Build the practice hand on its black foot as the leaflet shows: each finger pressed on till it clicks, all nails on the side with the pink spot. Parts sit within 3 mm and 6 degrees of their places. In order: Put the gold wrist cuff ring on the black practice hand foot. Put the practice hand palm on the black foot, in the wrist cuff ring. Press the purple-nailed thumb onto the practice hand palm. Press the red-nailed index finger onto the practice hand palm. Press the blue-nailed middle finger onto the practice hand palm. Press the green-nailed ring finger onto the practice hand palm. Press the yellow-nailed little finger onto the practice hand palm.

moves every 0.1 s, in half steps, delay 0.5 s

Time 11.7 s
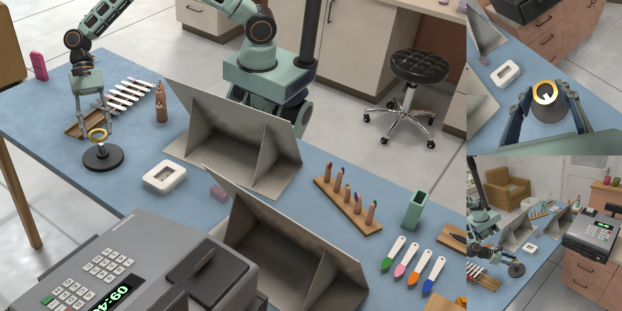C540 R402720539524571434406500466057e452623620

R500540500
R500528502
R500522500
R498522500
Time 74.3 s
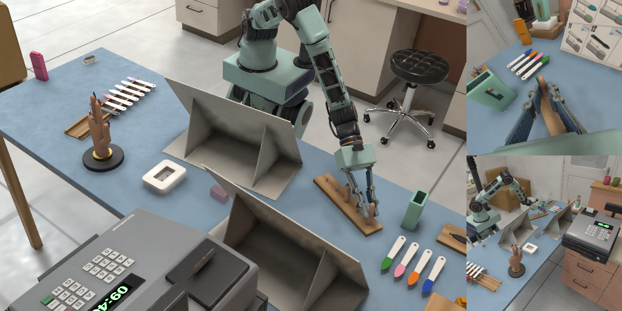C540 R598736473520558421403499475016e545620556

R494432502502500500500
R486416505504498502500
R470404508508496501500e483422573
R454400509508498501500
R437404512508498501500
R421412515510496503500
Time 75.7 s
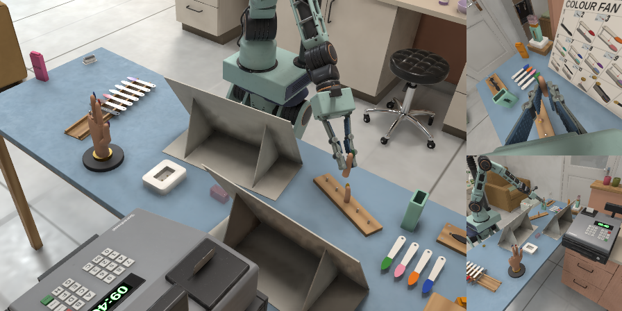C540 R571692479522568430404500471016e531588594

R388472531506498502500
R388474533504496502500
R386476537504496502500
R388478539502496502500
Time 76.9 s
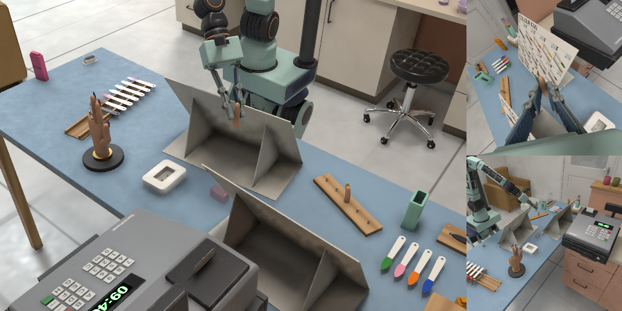C540 R499672501525575438407500463016e520582615

R395502557496496498500
R398504559496498498500
R398506559494498498500
R398506559494496498500
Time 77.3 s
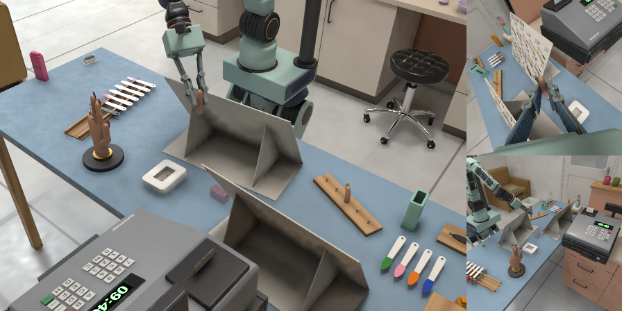C540 R478670512527574438408500460016e515583614

R398510559494496496500
R398514559494496496500
R397518555494498496500
R395522551494498496500
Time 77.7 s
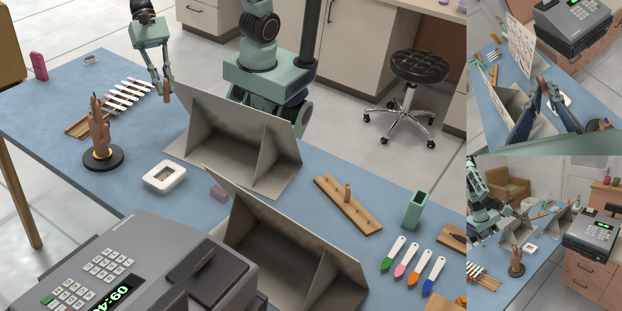C540 R453670526530571437409501458016e501587609

R395528545492496497500
R396536537492496497500
R403550520492498497500
R414560501492498497500
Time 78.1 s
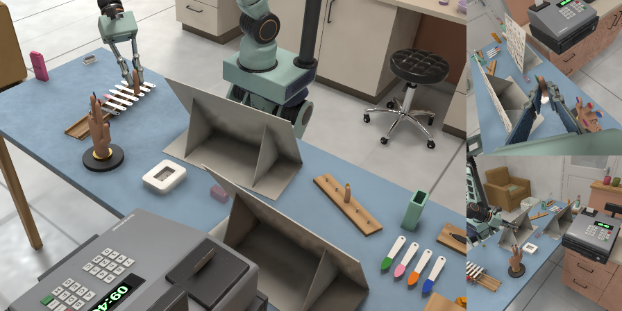C540 R430673539534567434411501455016e484595607

R439558484492500497500
R466548476494500498500
R487524483
hold
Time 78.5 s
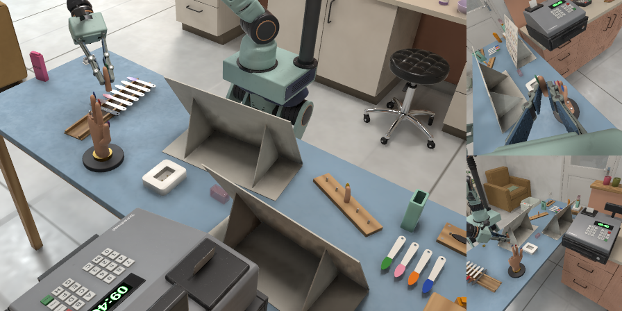C540 R410678548538563432412502452016e467608607

hold
hold
hold
hold
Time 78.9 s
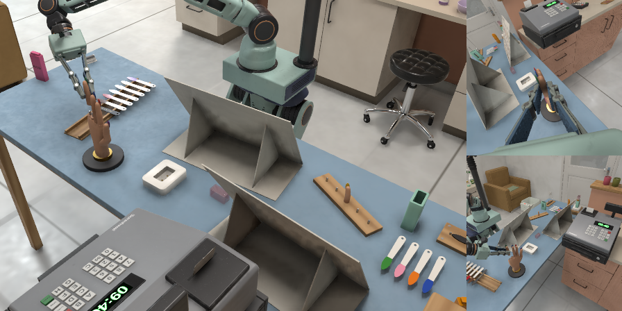C540 R397690546542558430413502450016e452626607

R512508493500502500500
R519518489500504500500
R515520491
R506516498
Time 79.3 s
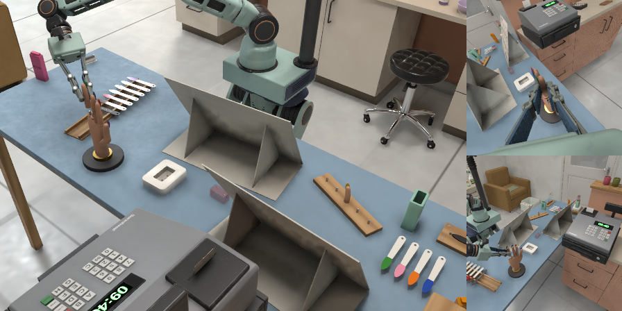C540 R396691546541558430413501451016e452627607

R500516500500500500500
R500516500
R500512500
hold
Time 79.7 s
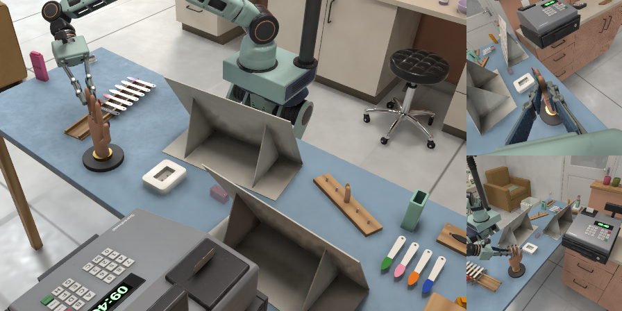C540 R399694544539558429412501452016e454624606

hold
hold
R500506500
R500512500
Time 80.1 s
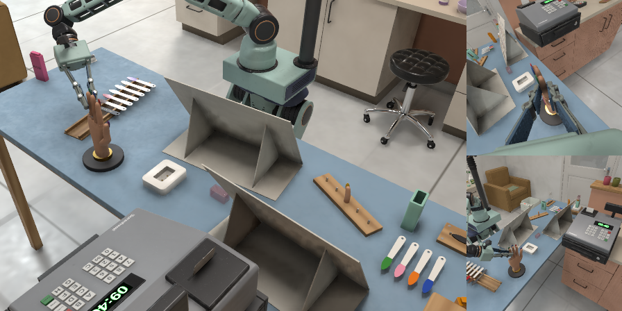C540 R399697544540558429412501452016e453625606

R500516500
R498514500
hold
hold
R500506500
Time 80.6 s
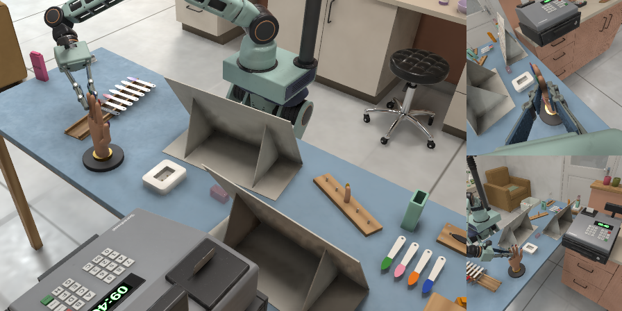C540 R399698544539558429412501452016e453625605

R500498500
R500496500
R500494500
hold
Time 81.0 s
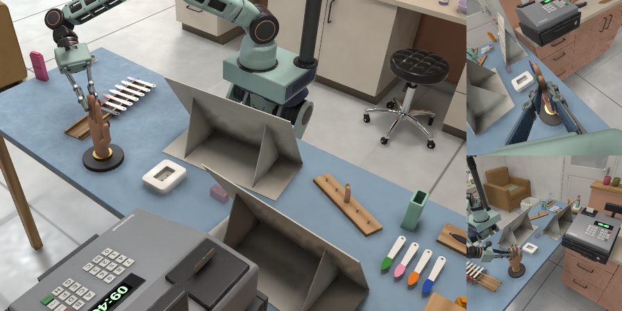C540 R399699544540558428412501452016e453626606

hold
hold
R500500500
R500502500500500500515
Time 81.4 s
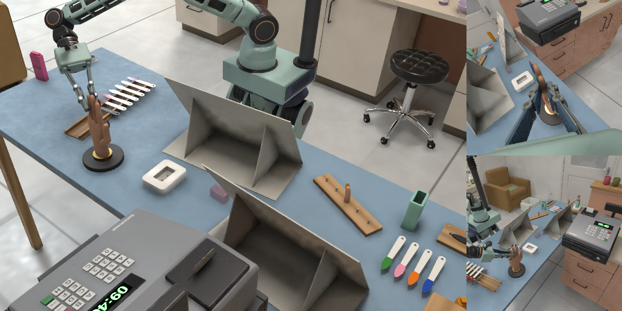C540 R399698544539558429412501452016e453625606

R500502500500500500512
hold
hold
hold
hold
